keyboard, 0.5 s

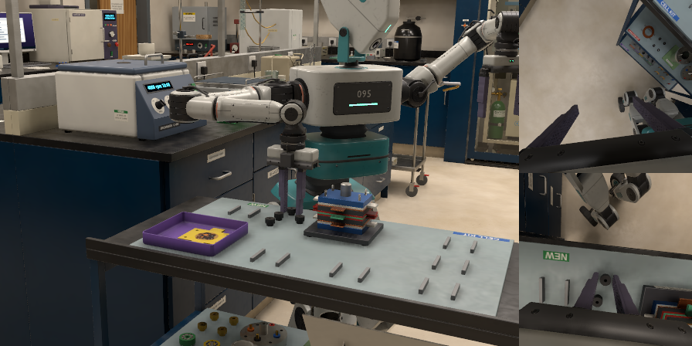R 90 494 1597, 0 100 0, 89 0 -46, 34. L 715 265 1842, 0 100 0, -92 0 -40, 128. Base. Camera 521, 0 24 97, 100 -1 0

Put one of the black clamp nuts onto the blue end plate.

R> r3 s1 x20
